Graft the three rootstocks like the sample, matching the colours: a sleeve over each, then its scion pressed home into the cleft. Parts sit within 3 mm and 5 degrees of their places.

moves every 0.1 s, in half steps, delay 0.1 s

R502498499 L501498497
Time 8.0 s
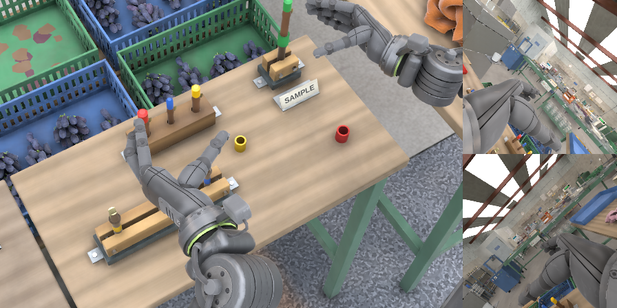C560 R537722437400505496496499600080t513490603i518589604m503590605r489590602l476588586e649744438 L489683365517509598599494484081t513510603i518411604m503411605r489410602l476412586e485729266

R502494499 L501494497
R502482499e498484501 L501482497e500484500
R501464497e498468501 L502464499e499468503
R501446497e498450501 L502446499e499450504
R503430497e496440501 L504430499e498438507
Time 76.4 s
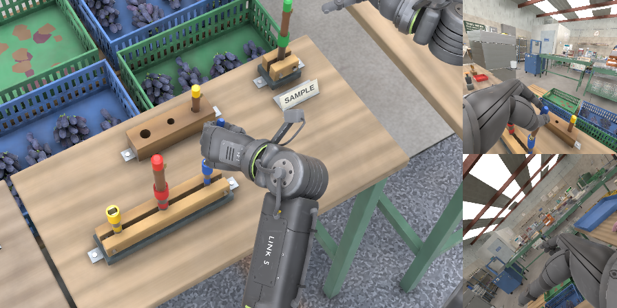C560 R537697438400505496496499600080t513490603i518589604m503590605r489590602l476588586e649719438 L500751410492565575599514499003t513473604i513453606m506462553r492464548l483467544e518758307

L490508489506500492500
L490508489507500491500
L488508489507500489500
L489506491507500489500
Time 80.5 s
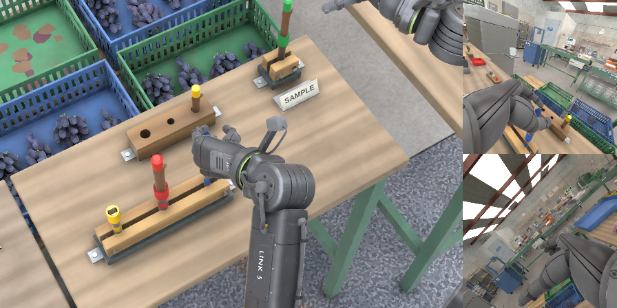C560 R537697438400505496496499600080t513490603i518589604m503590605r489590602l476588586e649719438 L499749407502558581600498499011t512478604i513444605m505464562r492466555l482467550e520760304

L501516497
L501518497
L499522498
L499524498i499498500
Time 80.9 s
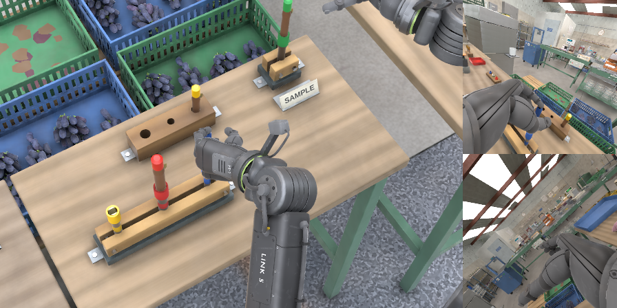C560 R538697437400505496496499600080t513490603i518589604m503590605r489590602l476588586e649719438 L499751407502557582600499499010t512478604i514447605m505464562r492466555l482467550e520760303

Li498496501
Li498493502
Li497492502
Li497492502
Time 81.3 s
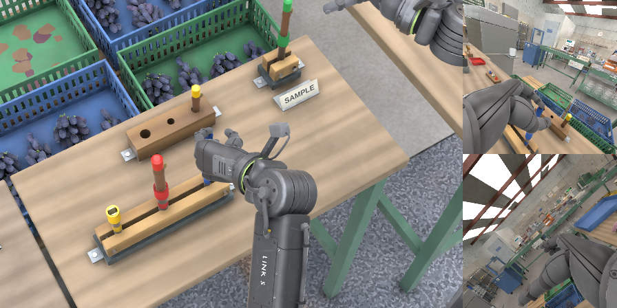C560 R538697437400505496496499600080t513490603i518589604m503590605r489590602l476588586e649719438 L499751407501557582600499499010t512478604i515447604m505464562r492466555l482467550e521761303

Li496491502
Li495490502
L498516501t500503500i494487501
L500506500i493486501
L500496500i494487500
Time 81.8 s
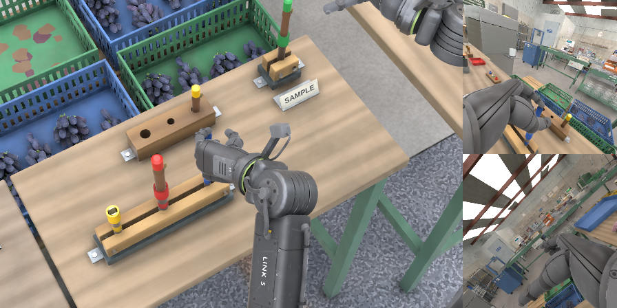C560 R538697437400504496496499600080t513490603i518589604m503590605r489590602l476588586e649719438 L500751407501557582600500499013t512479604i515443605m505464562r492466555l482467550e521761303

L498484505i493489500
L493476515499498496500
L485474541i496493500
L482476570502498499500i500505500e491472571
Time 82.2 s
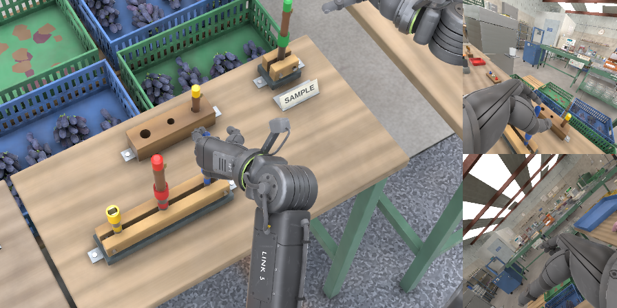C560 R537697438400505496496499600080t513490603i518589604m503590605r489590602l476588586e649719438 L499749408502558581600498499020t512481604i511432606m505464562r492466555l482467550e520760306

L477490599503496501500i501508499e495464590
L475506619i502508499e503458601
L474528626503494503500e515460598
L478552620e512456589
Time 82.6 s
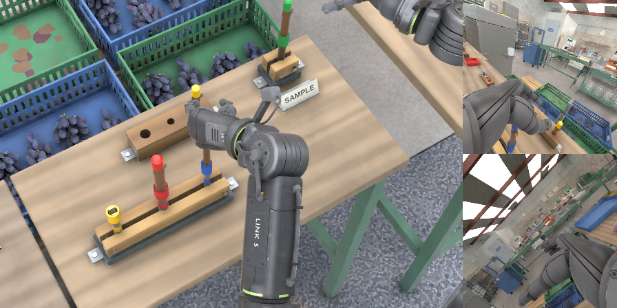C560 R537697437400505496496499600080t513490603i518589604m503590605r489590602l476588586e649719438 L495748424500557582600498501017t512481604i512439605m505464562r492466555l482467550e520754321

L479580598505494502500e505460568
L481600574e495464548
L480606547504496501500e494472532
L481600526e491476522
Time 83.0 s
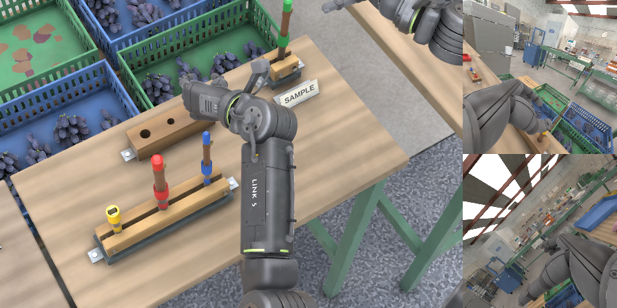C560 R537697438400505496496499600080t513490603i518589604m503590605r489590602l476588586e649719438 L492760440497556583600499504016t512481604i513440605m505464562r492466555l482467550e521748330

L486580513503498501500e489476518
L490558508e489478517
L492536503e491484511
hold
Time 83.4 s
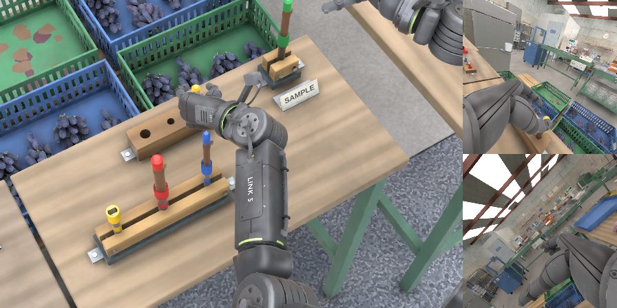C560 R537697437400505496496499600080t513490603i518589604m503590605r489590602l476588586e649719438 L490772443496554584600500505016t512481604i513440605m505464562r492466555l482467550e519745332

hold
hold
hold
hold
hold
